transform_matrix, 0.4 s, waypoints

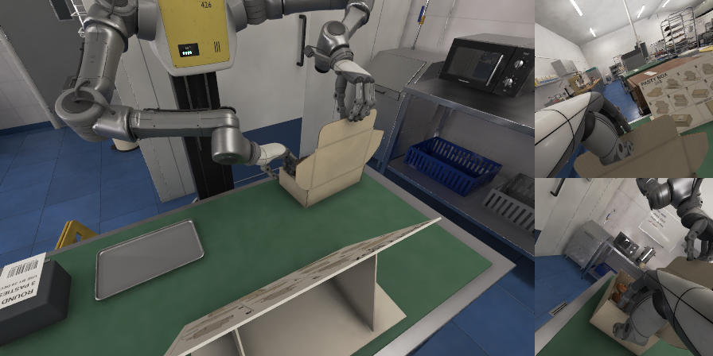R 575 78 951, 0 35 -94, -7 94 34, 26, tips 15 30 134, 25 72 135, 7 72 135, -11 73 131. L 670 225 1145, 31 -24 -92, -95 -7 -31, 16, tips 16 -36 133, 24 -67 135, 6 -69 135, -11 -69 131. Base. Camera 1109 -247 1420, -70 36 -62, 47 88 -2
right matrix: -0.997 -0.074 0.005 0.575 -0.068 0.936 0.346 0.078 -0.030 0.344 -0.938 0.951; gripper: 0.026; thumb: 0.015 0.030 0.134; index: 0.025 0.072 0.135; middle: 0.007 0.072 0.135; ring: -0.011 0.073 0.131
left matrix: -0.013 -0.949 0.314 0.670 -0.968 -0.066 -0.241 0.225 0.250 -0.308 -0.918 1.145; gripper: 0.016; thumb: 0.016 -0.036 0.133; index: 0.024 -0.067 0.135; middle: 0.006 -0.069 0.135; ring: -0.011 -0.069 0.131
base: 0.000 0.000 0.000

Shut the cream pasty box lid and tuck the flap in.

right matrix: -0.997 -0.073 0.007 0.574 -0.067 0.938 0.341 0.078 -0.031 0.339 -0.940 0.941; thumb: 0.015 0.029 0.134; index: 0.025 0.072 0.136; middle: 0.007 0.073 0.135
left matrix: -0.013 -0.949 0.315 0.672 -0.968 -0.067 -0.241 0.225 0.250 -0.308 -0.918 1.130; gripper: 0.022; thumb: 0.015 -0.032 0.134; index: 0.025 -0.069 0.135
